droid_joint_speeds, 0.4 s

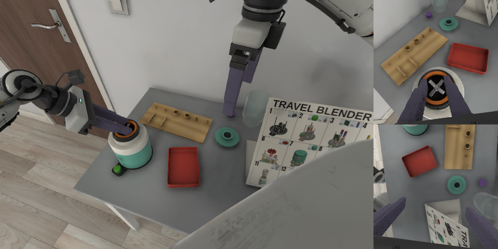R joints 84 66 -57 117 -80 115 22, 371 -318 1083, 0 0 -100, 50 -86 0, 128. L joints 71 16 -71 66 -84 68 -51, 552 -53 930, -3 -62 -79, -100 5 0, 36. Torso joints 392. Base. Head -30 49. Camera 138 -39 1358, 57 -33 -75, -50 -87 0

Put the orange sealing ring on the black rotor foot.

[0.00, 0.00, 0.00, 0.00, 0.00, 0.00, 0.00, 0.00, -0.05, -0.01, -0.01, -0.05, -0.01, -0.04, -0.05, 0.61, 0.000, 0.000, 0.000, 0.000, 0.00, 0.00]
